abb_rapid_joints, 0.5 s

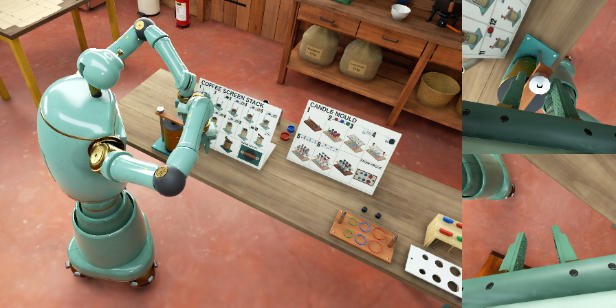R joints 143 56 -108 118 -102 117 -64, 412 -253 289, 0 0 -100, 100 -9 0, 40. L joints 140 7 -117 100 150 -79 66, 438 -3 217, 1 0 -100, -52 -85 -1, 40. Torso joints 257. Base. Camera 119 -1131 1290, 29 61 -74, 93 -37 7
T_ROB_R: MoveAbsJ [142.6,56.1,-107.7,117.9,-101.7,117.0,-64.4], vmax, fine, tool0;
T_ROB_R: g_MoveTo 39.7;
T_ROB_L: MoveAbsJ [140.1,6.9,-117.4,99.6,149.7,-79.1,66.1], vmax, fine, tool0;
T_ROB_L: g_MoveTo 39.8;
Set_torso [257.0];
Set_base [0.0,0.0,0.0];

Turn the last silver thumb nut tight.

T_ROB_R: MoveAbsJ [142.6,56.1,-107.7,117.9,-101.7,117.0,-64.3], vmax, fine, tool0;
T_ROB_L: MoveAbsJ [140.9,6.6,-118.2,99.6,150.3,-78.5,115.0], vmax, fine, tool0;
T_ROB_L: g_MoveTo 5.2;
Set_base [-0.1,0.1,0.0];
